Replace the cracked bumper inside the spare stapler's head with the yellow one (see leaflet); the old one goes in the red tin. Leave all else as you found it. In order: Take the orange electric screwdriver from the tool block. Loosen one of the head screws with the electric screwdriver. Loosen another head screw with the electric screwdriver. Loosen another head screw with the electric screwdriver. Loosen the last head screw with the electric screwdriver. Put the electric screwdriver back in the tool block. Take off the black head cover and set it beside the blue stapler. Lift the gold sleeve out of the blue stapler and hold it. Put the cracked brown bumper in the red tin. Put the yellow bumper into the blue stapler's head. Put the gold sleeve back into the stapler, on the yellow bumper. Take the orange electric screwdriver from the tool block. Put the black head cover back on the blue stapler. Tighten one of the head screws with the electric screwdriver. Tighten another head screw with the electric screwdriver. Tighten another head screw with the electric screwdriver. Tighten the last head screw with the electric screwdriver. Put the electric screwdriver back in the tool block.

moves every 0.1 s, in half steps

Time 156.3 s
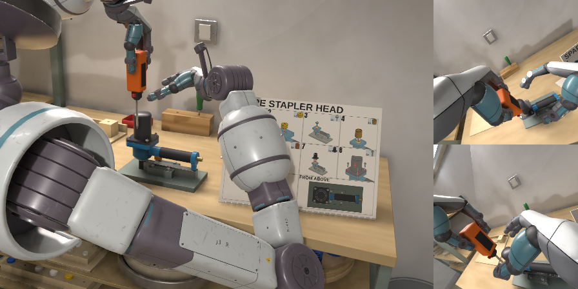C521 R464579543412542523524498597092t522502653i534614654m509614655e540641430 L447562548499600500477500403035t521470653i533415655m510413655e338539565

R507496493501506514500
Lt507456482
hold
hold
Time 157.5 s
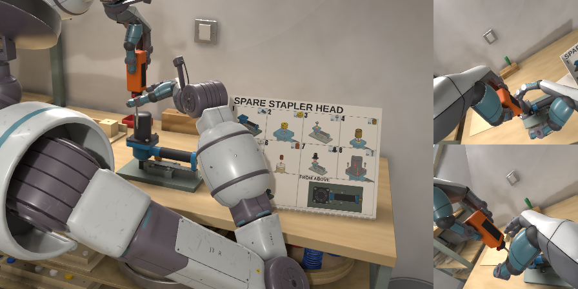C521 R451585542411534529531500595092t522502653i534614654m509614655e535648430 L447562548500600500477500403035t522469653i533415655m510413655e338539565

R473508479
R485504474
R492500481
R497500493
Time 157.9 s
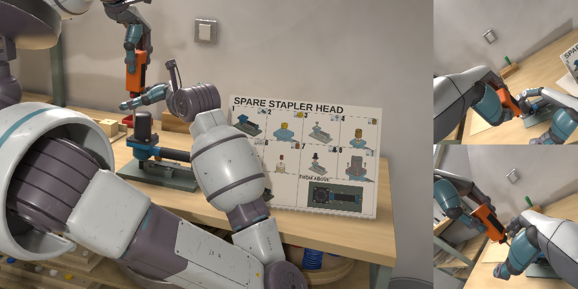C521 R448586538411534530531500595093t522502653i534617654m509614655e534650429 L447562547499600500477500403035t522470653i533415655m510413655e338539565

Ri500496501
hold
Ri500495501
hold
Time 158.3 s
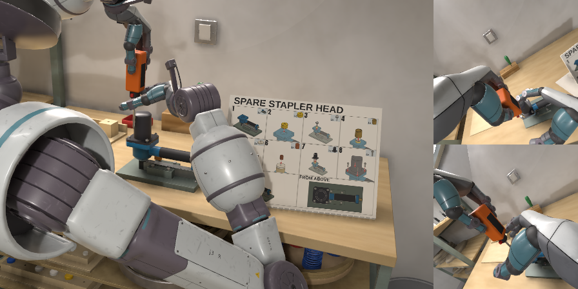C521 R448586538411534530531500595093t522502653i534616655m509614655e534650429 L447562548499600500477499403035t522470653i533415655m510413655e338539565

R498500502t500501500i500498501m500498500
R503500514t500505500i500499500m500495500
R511498526i500501500
R529492525t500505500m500495500
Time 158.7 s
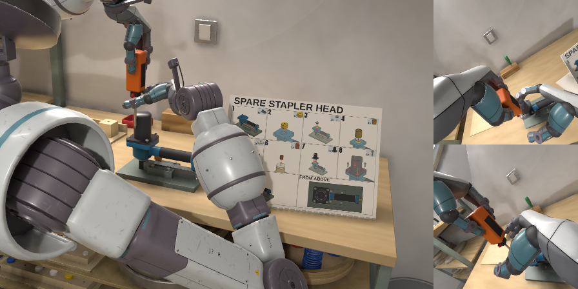C521 R450585542411534529531500595086t522506653i534615655m509610655e534649430 L447562548499600500477500403035t522470653i533415655m510413655e338539565

R547484511t500504500m500496500
R560478495i500498500m500498500 L500498498500500498500
R562476486t500517500i499490501m500492499 L497498496500502498500
R550480484t500501500i500498500m500499500 L489500494500512500500e473492495
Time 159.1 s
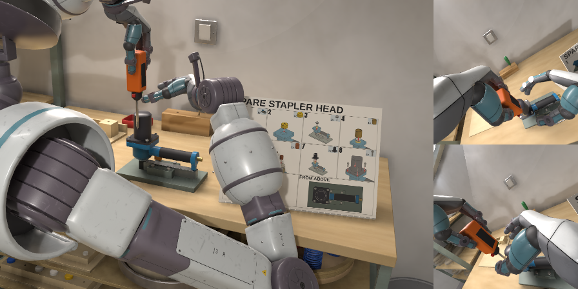C521 R462581541411534529531500595071t522516654i533610655m509603654e538645426 L447562547500600500476500403035t522470653i533415655m510413655e338539565

R537486489500500498500t500499500i500497500 L478504490500522500500e451486489
R522498500500496490500i501499499 L469504486500530500500e443498491
R516512511498492478500 L467506486500534500500t504456483e440520497
R516520519499490472500t500499500i500496500 L472508493498536500500e449530500
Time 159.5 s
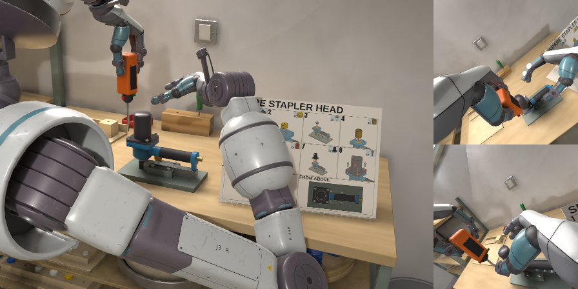C521 R467582541414544525527498596076t522511654i534609654m509606655e541641425 L440564544499600501454500411035t522470653i533415655m510413655e327539563

R518522521500490467500 L480508502498536500500e451534501
R516522521499490465500 L490506512498536500500e456536502
R516522519498490466500i500499500 L496508521500536500500
R516522519498490466500 L502508530500534500500e479548508
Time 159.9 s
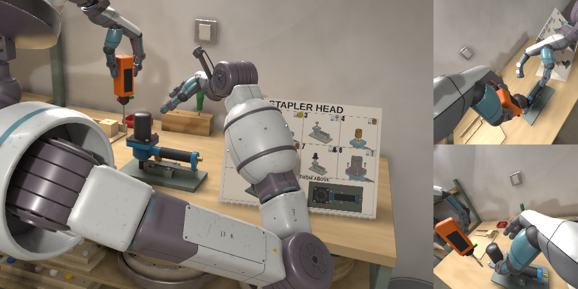C521 R471588545425564519518493598075t522511654i534606655m509606655e544633430 L438566548498600501432499427035t522470653i533415655m510413655e318547564

R516522519498490466500 L507508535500534500500
R516522521499490465500 L508514529498528500500
R516522521499490465500 L506518519498518500500
R516522517499490465500 L503510507500508500500
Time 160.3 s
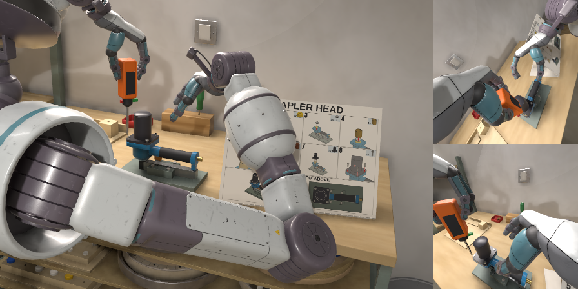C521 R476594550443581513508490599075t522511654i534606655m509606655e545626436 L440570553497600501420498440035t522470653i533415655m510413655e315555565

R516524517498490468500 L500502502
R514524518498488468500
R514524520499490465500
R514524520499490465500
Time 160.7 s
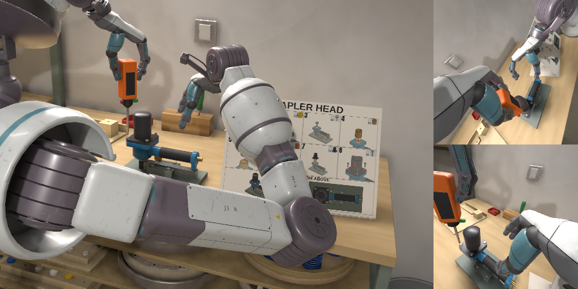C521 R480600554464593508498491600075t522511654i534606655m509606655e546620441 L440570553497600501420498440035t522470653i533415655m510413655e315556565

R514526520499490465500
R514526520499490465500
R512524518499490465500
R511522516498490470500
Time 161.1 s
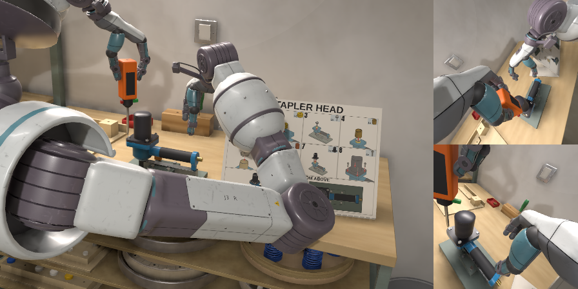C521 R483606558488599505487493599075t522511654i534606655m509606655e546615446 L440570553497600501420498440035t522470653i533415655m510413655e315556565

R509518515499492476500
R505512507499496486500
hold
hold
R500500500
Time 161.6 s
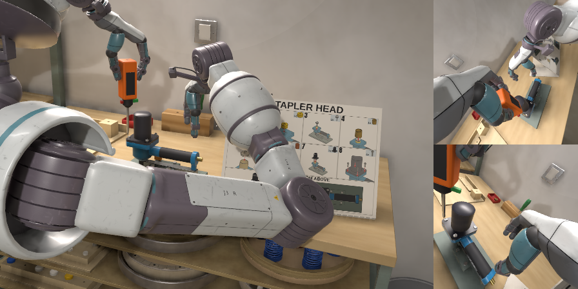C521 R485608559496600504484495599075t522511654i534606655m509606655e545613449 L440570553497600501420499440035t522470653i533415655m510413655e315556565

R500500500
hold
hold
R495490495500502510500t500496500i500504500m500504500 L499482494500496500500
R491482487500506522500t500492500i500507500m500508500 L497468486500488500500
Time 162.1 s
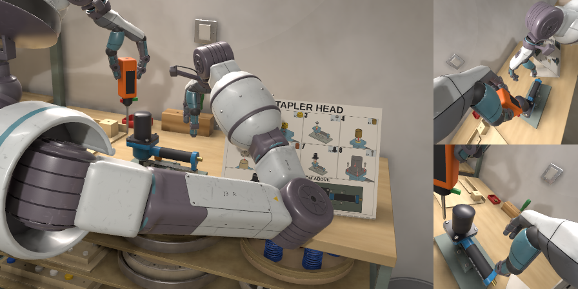C521 R484607559491600504486495599079t521509654i534608655m509608655e545614448 L439568553498600501422499438035t522470653i533415655m510413655e315555565

R489474484501510528500t500492500i500508500m500508500 L493472475500478500500
R488474482502510532500 L491486465500468500500
R486472482501510535500i500502500 L494490467502464498500
R486474482501510535500 L499492474502464500500e529458494
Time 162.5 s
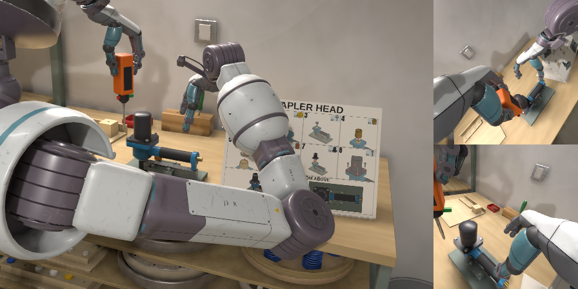C521 R481602555471596506494492599091t521502654i534614655m509614655e545618444 L438565547499600500436500424035t522470653i533415655m510413655e319549565

R484474483500510533500 L507492484500464500500
R484474483500510533500 L517492491500464500500
R486474482501510535500 L525492503500464500500
R486476480502510534500e499526472 L531492510500464500500
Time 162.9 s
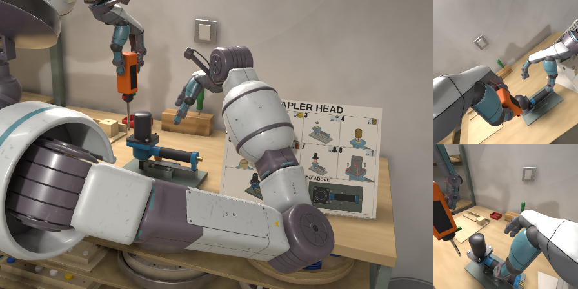C521 R476595551446584511505491599092t521502654i534614655m509614655e545624440 L442563546500600500462500408035t522470653i533415655m510413655e328542564

R484476481502510534500e499526472 L531492514500468500500
R484476483501510535500 L527494511502474500500
R484478483501510535500 L516494507502484500500
R482476481501510535500
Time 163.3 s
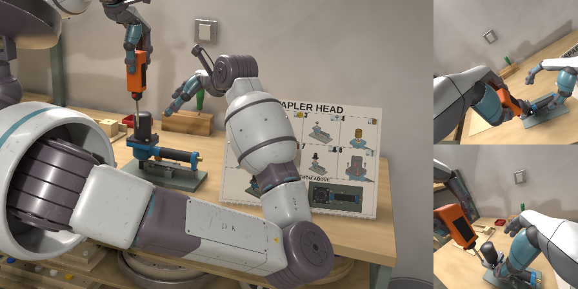C521 R472589548428568516515492599092t521502654i534614655m509614655e544630434 L447562548500600500478500403035t522470653i533415655m510413655e337538564

R482476481501510535500
R482476481501510535500 L498498498
R482478481502508532500
R482478483502508532500
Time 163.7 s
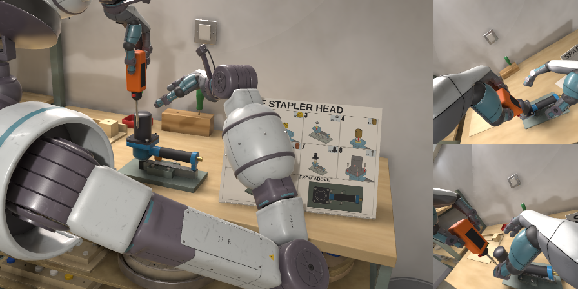C521 R468583544415548522523496597092t522502654i534614655m509614655e542637429 L447562548500600500477500403035t522470653i533415655m510413655e337537564

R483480485500508531500
R485484487499508527500
R490490492
hold
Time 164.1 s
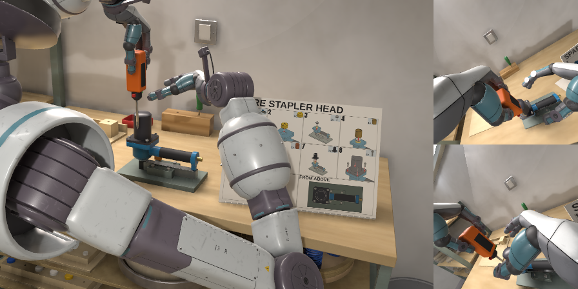C521 R465579542410535526528500596092t522502654i534614655m509614655e540643427 L447562548500600500477500403035t522470653i533415655m510413655e337537564

R500498500500500502500
hold
hold
R482508501
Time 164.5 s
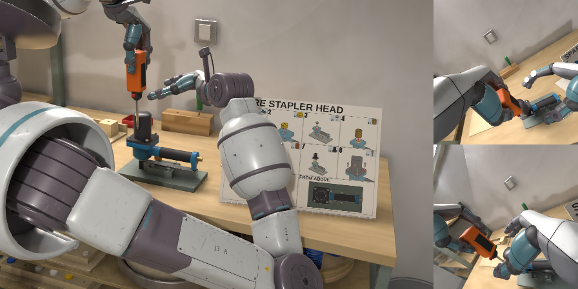C521 R465579542410534526528501596092t522502654i534614655m509614655e539643427 L447562548500600500477500403035t522470653i533415655m510413655e337537564

R464518505
R447526508500502500500
R437528510
R444524507
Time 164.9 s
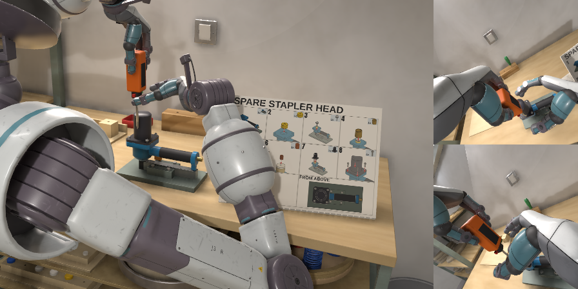C521 R453584543410534527529501596092t522502654i534614655m509614655e536647430 L447562548500600500477500403035t522470653i533415655m510413655e337537564

R458518506
R478508502
R494502501
hold
hold
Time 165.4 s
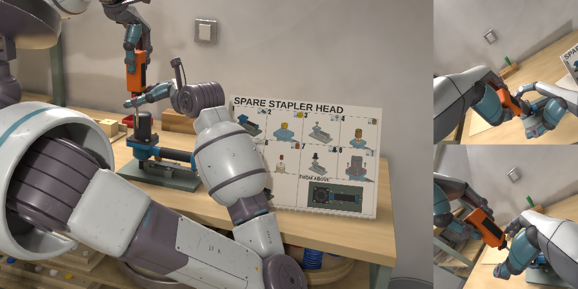C521 R449586544410534527529500596092t522502654i534614655m509614655e534649432 L447562548500600500477500403035t522470653i533415655m510413655e337537564

hold
R494498491
R488498482
R487498474
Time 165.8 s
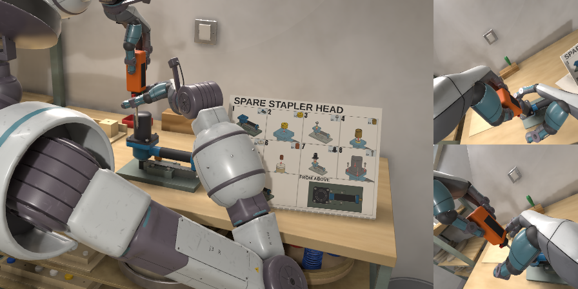C521 R448586542410534527529501596093t522502654i534616655m509614655e534649432 L447562548500600500477500403035t522470653i533415655m510413655e337537564

R489498474
R495500483i500497500
R499500494
Ri500496500
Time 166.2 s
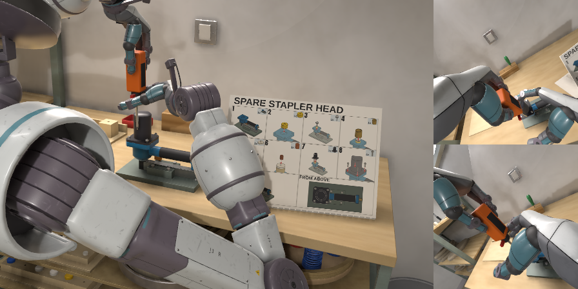C521 R447586539410534527529501596094t521502653i534618654m509614655e534649430 L447562547500600500477500403035t522470653i533415655m510413655e337538564

Ri500495501
Ri500494501
hold
Ri500494501
Ri499494501
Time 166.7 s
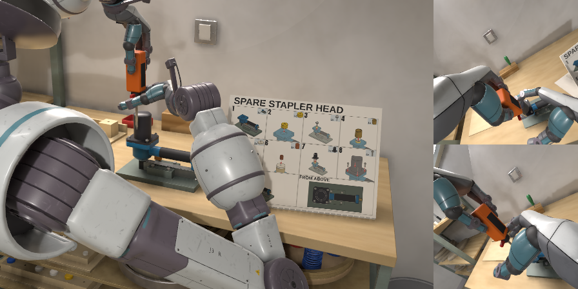C521 R447586539410534527529501596093t521502653i534616654m509614655e534649430 L447562547500600499477499403035t522470653i533415655m510413655e337538564

R500500502i500497501m500498500
R505500513t500504500i500499500m500495500 Lt503456483i498524492m498522491
R511498524i500501500
R529490523m500495500
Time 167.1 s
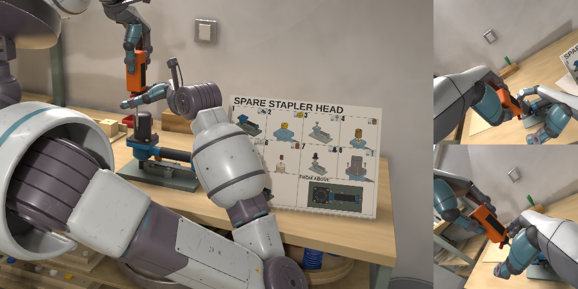C521 R448586542410534527529501596088t522505653i534615655m509610655e534649431 L447562548500600500477500403035t521470653i534415655m509413655e337538564

R547484513t500504500m500495500
R560478497502502500500
R562476486t500504500i500501500m500498500 L500498498500502500500
R550480484i500499500m500498500 L496500501500512500500
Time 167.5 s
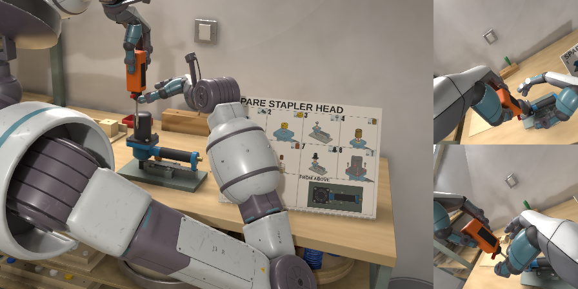C521 R460581542410534528530500596083t522508653i534617655m509606655e538645427 L447562548500600500477500403035t521470653i534415655m509413655e337538564

R537488491500500498500t500517500i499491501m500491499 L493502507500522502500
R523500502498496488500t500501500i500498500m500500499 L488504512500530500500e464518501
R516510511498492478500i500497500m500503500 L488504512500534500500e454524503
R515518515499490472500i500499499 L488504510500534500500e458526502
